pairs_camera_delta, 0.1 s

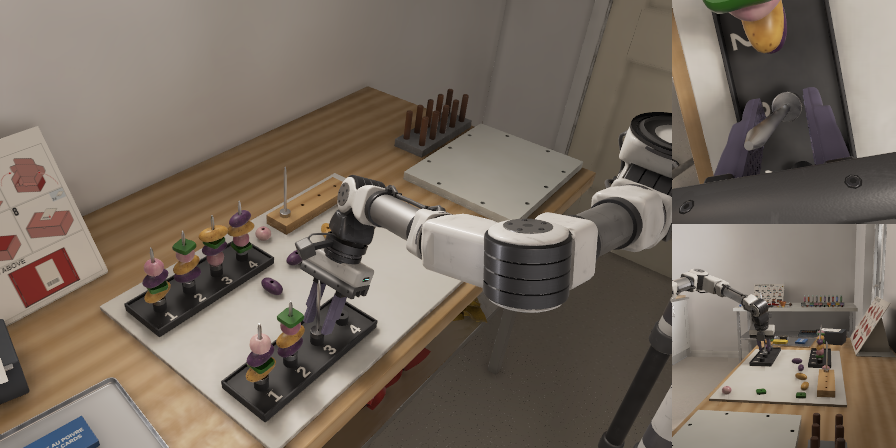R -29 163 1066, -32 91 25, -76 -40 51, 30. Base. Camera 1643, 5 -81 -58

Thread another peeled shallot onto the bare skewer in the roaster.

position x=+15 y=-20 z=+5 grip=+15 | base forward=+0 left=+0 turn_left=+0.0
